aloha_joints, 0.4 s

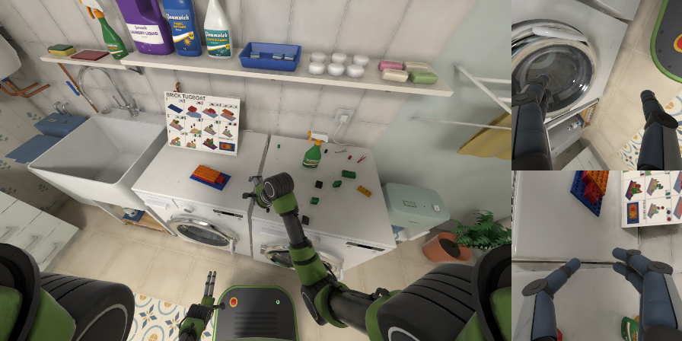R joints -24 4 120 14 -108 16, 534 13 937, 72 37 -59, 65 -4 76, 46, tips 0 -32 146, 12 31 147, -12 31 147. L joints -7 -34 73 -2 -34 8, 202 220 512, 72 0 -69, -69 0 -72, 126, tips 0 75 145, 12 -74 147, -12 -74 147. Torso joints 595. Base. Head 0 52. Camera 106 1 1595, 62 0 -78, 0 -100 0
[-0.121, -0.593, 1.283, -0.027, -0.585, 0.142, 1.00, 0.000, 0.075, 0.145, 0.012, -0.074, 0.147, -0.012, -0.074, 0.147, -0.414, 0.070, 2.086, 0.240, -1.892, 0.282, 0.36, 0.000, -0.032, 0.146, 0.012, 0.031, 0.147, -0.012, 0.031, 0.147, 0.595, 0.000, 0.000, 0.000, 0.001, 0.899]

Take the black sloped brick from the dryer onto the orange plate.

[-0.120, -0.593, 1.282, -0.027, -0.585, 0.141, 1.00, 0.000, 0.075, 0.145, 0.012, -0.074, 0.147, -0.012, -0.074, 0.147, -0.525, 0.025, 2.133, -0.278, -1.888, -0.323, 0.36, 0.000, -0.032, 0.146, 0.012, 0.031, 0.146, -0.012, 0.031, 0.147, 0.595, 0.000, 0.000, 0.000, 0.002, 0.899]
